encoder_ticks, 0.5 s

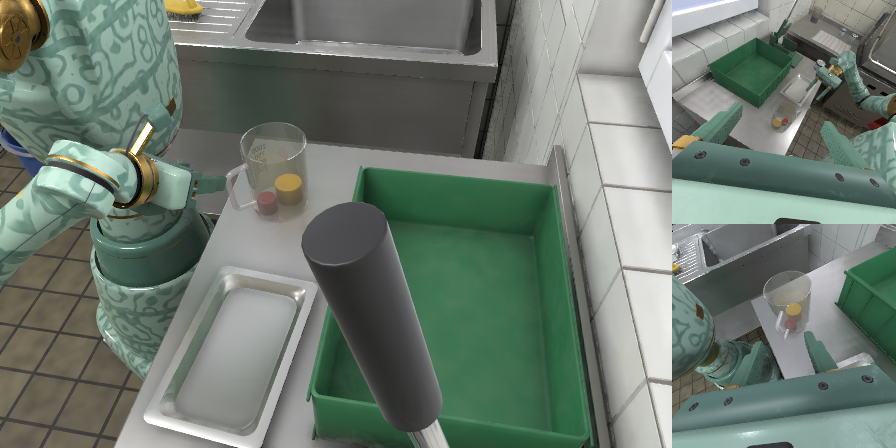R joints -4 44 29 131 -115 112 -81, 336 -278 182, 23 76 -60, 96 -29 0, 55. L joints 84 42 -32 129 -110 94 -9, 378 72 431, 28 -79 -54, -93 -36 4, 110. Torso joints 347. Camera 643 -813 688, -14 68 -72, 98 18 -2
2003,2547,2375,3533,737,3323,1130,55,3000,2524,1679,3511,798,3120,1945,110,347

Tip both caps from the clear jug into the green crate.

2001,2533,2259,3525,705,3284,1082,55,3001,2523,1680,3510,799,3121,1945,110,347
